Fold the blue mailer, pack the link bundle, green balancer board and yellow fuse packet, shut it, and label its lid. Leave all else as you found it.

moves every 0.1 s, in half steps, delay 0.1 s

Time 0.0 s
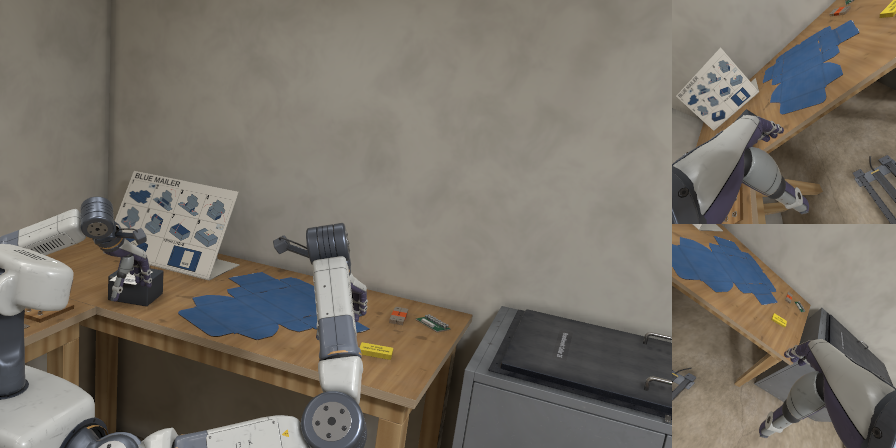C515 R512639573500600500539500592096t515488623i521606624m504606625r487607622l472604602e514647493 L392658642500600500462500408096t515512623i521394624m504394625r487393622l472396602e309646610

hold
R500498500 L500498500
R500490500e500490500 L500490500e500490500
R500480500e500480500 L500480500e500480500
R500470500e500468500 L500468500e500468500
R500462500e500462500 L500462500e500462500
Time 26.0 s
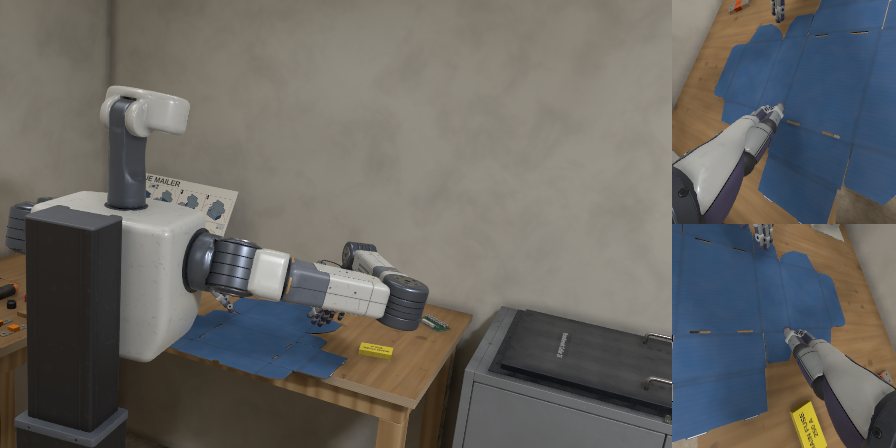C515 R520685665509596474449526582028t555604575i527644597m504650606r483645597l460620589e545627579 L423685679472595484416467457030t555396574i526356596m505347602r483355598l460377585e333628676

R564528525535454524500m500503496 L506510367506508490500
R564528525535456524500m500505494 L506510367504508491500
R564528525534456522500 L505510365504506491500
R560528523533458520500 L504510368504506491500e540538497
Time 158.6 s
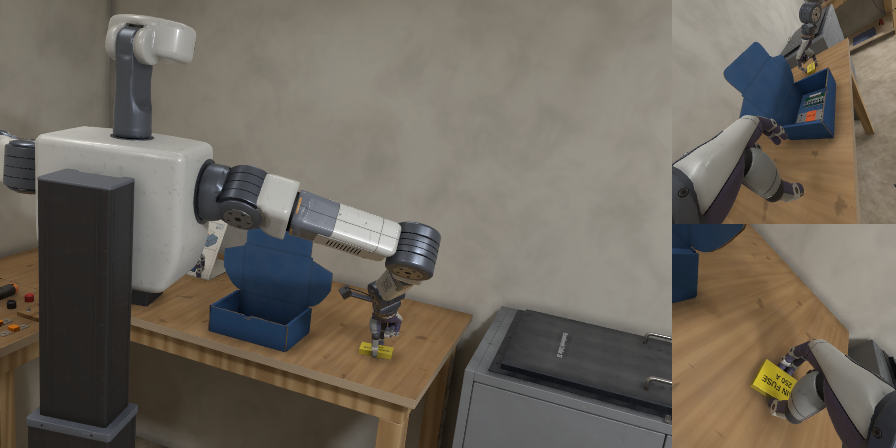C515 R545693668500600500519500598040t515517624i524572625m506572625r491540559l479540554e547598577 L412664693520598504404521480070t515495625i524411625m506411625r490460566l479461560e308588667

R497452499
R484426496502502499500r500501499l500501499
R457420490502504499500
R425424479500508500500
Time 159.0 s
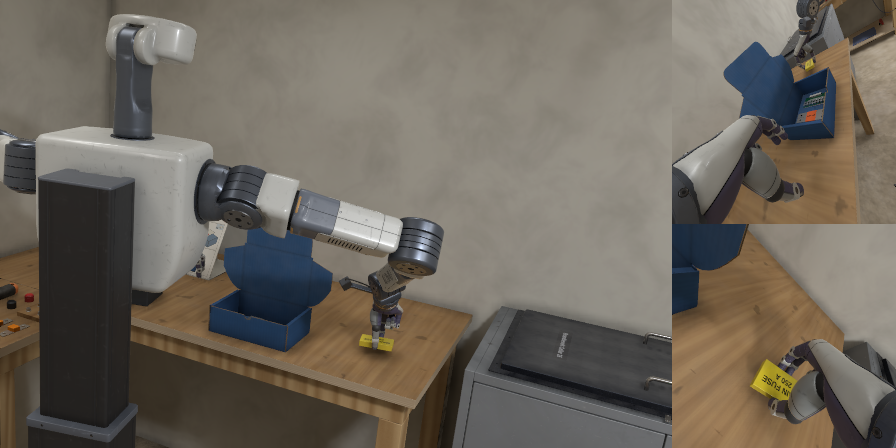C515 R543683668500600500519500598040t515517624i524572625m506572625r490540558l478541552e548592572 L412664693520598504404521480070t515495625i524411625m506411625r490460566l479461560e308588667

R396430473498512501500r500501499l500501499
R381440475498514501500
R374448486500514500500
R375462501500512500500t501512498r500502499
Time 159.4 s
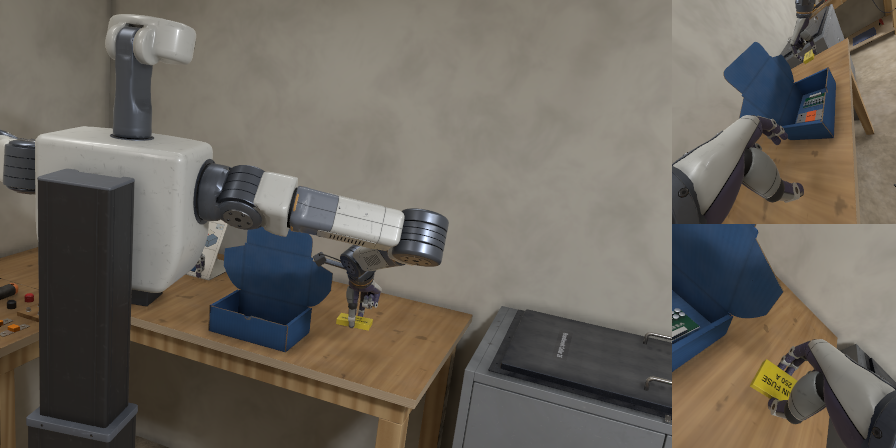C515 R523669663500600500527500596040t515517624i524572625m506572625r490541557l478542551e548590570 L412664693520598504404521480070t515495625i524411625m506411625r490460566l479461560e308588667

R377474516500508500500
R382490532498506501500e482570585
R385500544498506501500e471578601
R385508553500506500500e456582611
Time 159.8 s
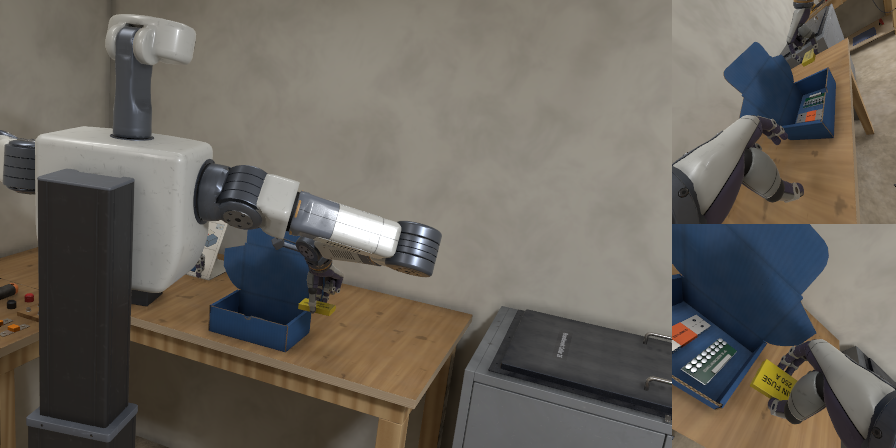C515 R498665667500600500533500594040t515517624i524572625m506572625r490543556l478542551e545603586 L412664693520598504404521480070t515495625i524411625m506411625r490460566l479461560e308588667

R384510556500504500500
R384510556500504500500
R383510554500504500500
R407508543500504500500
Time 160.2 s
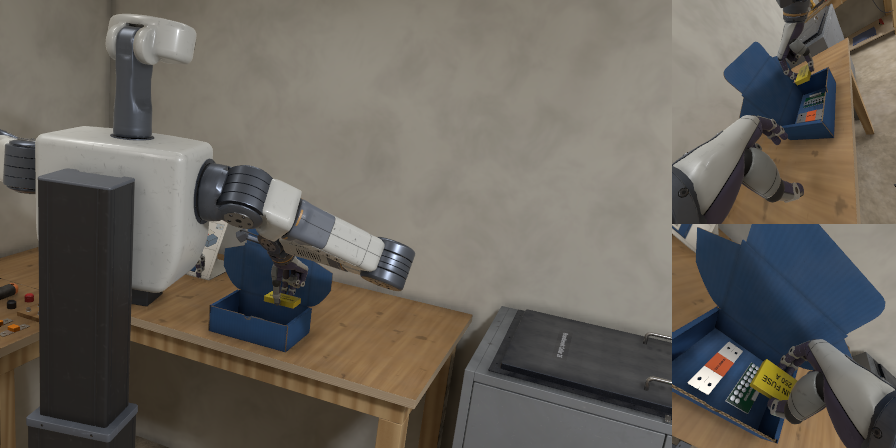C515 R475667678500600500536500593040t515517624i524572625m506572625r490543556l478542551e532618608 L412664693520598504404521480070t515495625i524411625m506411625r490460566l479461560e308588667

R450504522
hold
hold
hold
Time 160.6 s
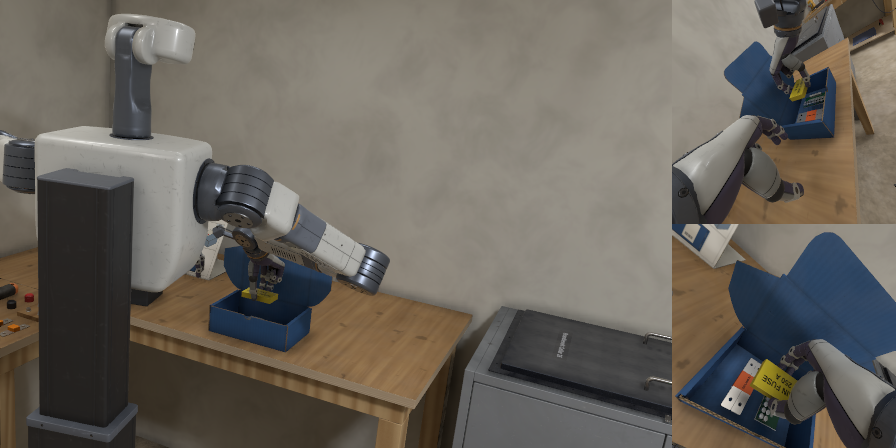C515 R466668682500600500538500593040t515517624i524572625m506572625r490543556l478542551e527622613 L412664693520598504404521480070t515495625i524411625m506411625r490460566l479461560e308588667

R502530503e501504497
R502560508e496512493
R505576509
R506568506
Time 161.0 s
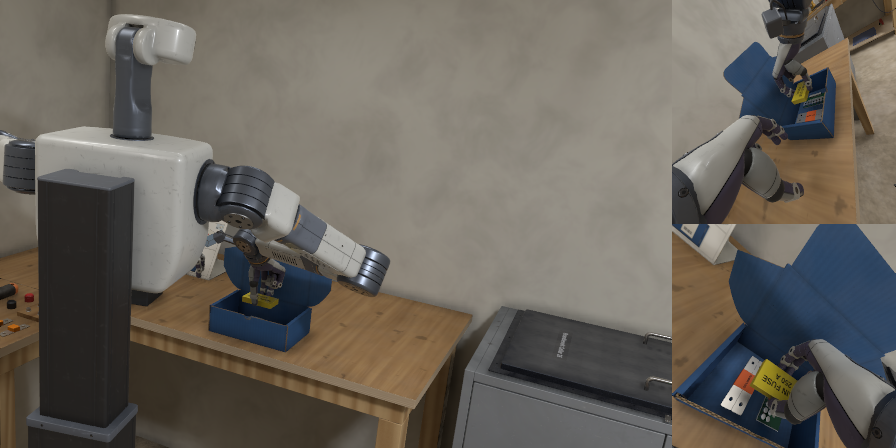C515 R467675683500600500538500593040t515517624i524572625m506572625r490543556l478542551e526624612 L412664693520598504404521480070t515495625i524411625m506411625r490460566l479461560e308588667

R504554502
R501542502
R501532502
R500526500t501509499i499496499m500495499
